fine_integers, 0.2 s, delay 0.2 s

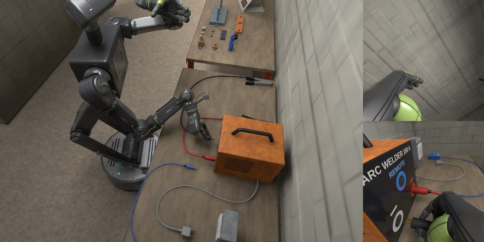R 529 -269 909, 61 -19 -77, -29 -96 1, 7, tips 15 32 123, 16 63 125, 6 45 63, -10 43 56, -22 41 51. L 364 -98 1440, 8 -99 9, -99 -9 -6, 96, tips 15 12 123, 21 -106 124, 4 -106 125, -13 -107 122, -28 -104 102. Camera 420 -877 1848, -2 60 -80, 100 2 -1
52894,-26862,90851,28318,-4121,10151,664,1498,3229,12341,1646,6265,12458,638,4520,6268,-977,4295,5568,-2200,4142,5080,36423,-9794,144037,11763,-11551,13603,9600,1502,1196,12310,2112,-10563,12425,396,-10616,12531,-1257,-10692,12153,-2815,-10436,10223

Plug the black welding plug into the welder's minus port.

54598,-27300,90748,28575,-3397,10228,0,1955,6684,10639,2204,2910,10726,639,4482,6289,-990,4233,5580,-2167,4143,5077,36439,-9824,144031,11755,-11555,13609,9600,1502,1195,12310,2112,-10562,12425,396,-10616,12531,-1257,-10692,12153,-2815,-10436,10223
